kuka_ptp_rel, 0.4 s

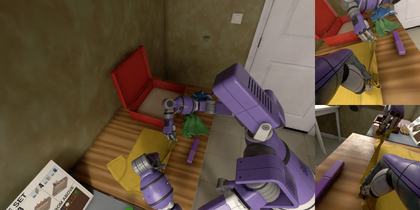R joints 82 31 -42 83 93 -97 -36, 478 -103 62, -40 1 -92, 10 99 -3, 0, tips 14 37 125, 20 53 126, 1 51 126, -12 47 122. L joints 80 38 -31 97 86 -97 -24, 489 148 119, -24 0 -97, -32 95 8, 0, tips 12 -39 124, 21 -50 125, 3 -52 125, -13 -47 121. Torso joints 354. Base. Camera 294 601 1009, 28 -68 -67, -94 -35 -3

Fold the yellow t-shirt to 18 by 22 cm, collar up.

R: PTP_REL {A1 0.38, A2 -0.46, A3 -0.10, A4 -1.30, A5 0.16, A6 -0.39, A7 -0.39}
L: PTP_REL {A1 0.78, A2 -0.69, A3 -0.37, A4 -1.82, A5 -0.01, A6 -0.38, A7 -0.95}
